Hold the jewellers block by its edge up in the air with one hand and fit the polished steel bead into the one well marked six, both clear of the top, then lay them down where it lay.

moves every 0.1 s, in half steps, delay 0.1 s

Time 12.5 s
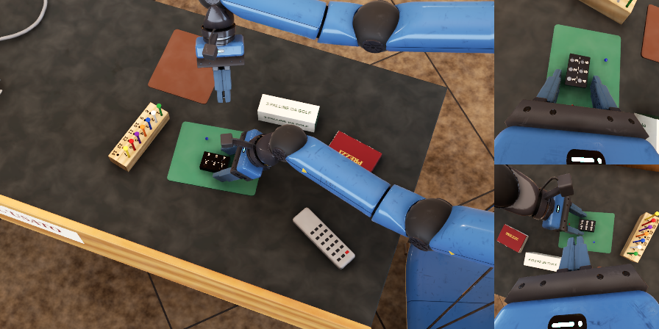C566 R468865453503582443400500494004e544822467 L464903433438576516525500597042e566852378

L502498499500500500490
R501500497 L502496499500500500490
R501502486 L500484500500500500490
R501504472 L502466499
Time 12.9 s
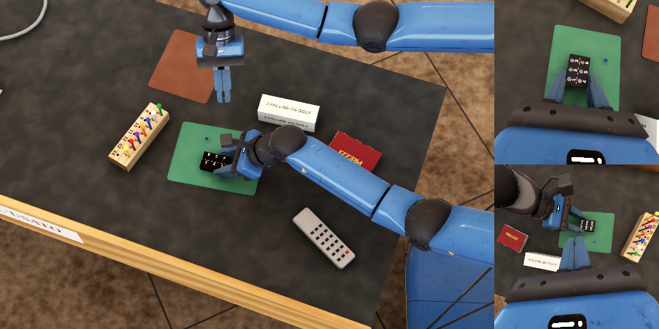C566 R468865453503582443400500494004e544823467 L464903433438577516525500597040e566852378

R502506462 L504446500
R504508461 L513436499
R503508469 L525428500
R502504478 L536430499
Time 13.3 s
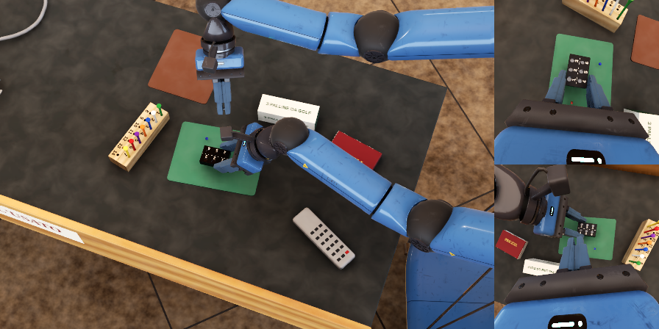C566 R468867445503582443400500494004e545827463 L466891433438577516525500597040e568854377

L542436497
L543446499
R502498499 L534462500
L522476499
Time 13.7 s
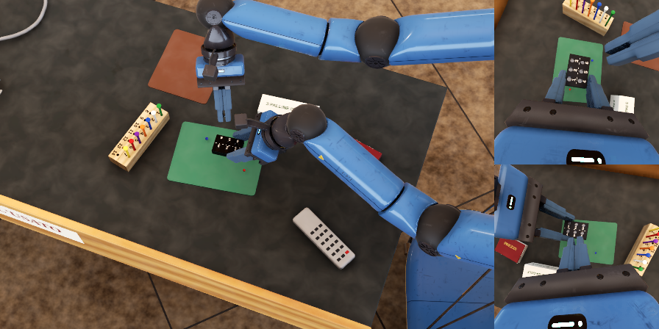C566 R469867443503582443400500494004e545828462 L475878433438576517525500597040e573858377

L511488499
hold
hold
hold
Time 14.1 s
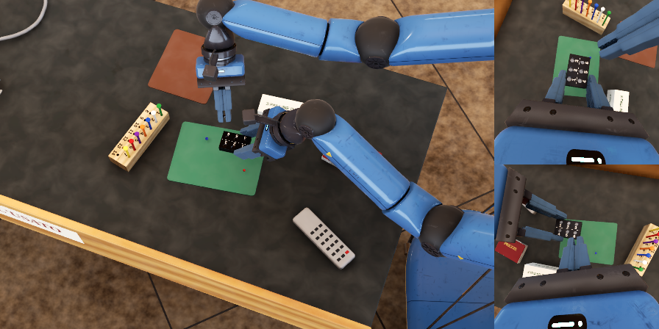C566 R469867443503582443400500494004e545828462 L477876432438577516525500597040e573858377

hold
hold
L502496499
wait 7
R504504477
R508508457
R509516454
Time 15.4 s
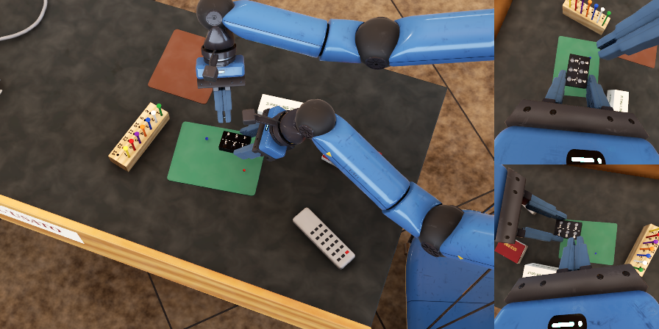C566 R469868440503582443400500494004e546830459 L477876432438577516525500597040e573858377

R507520462
R504516477
R502512495500500500513
R501506502
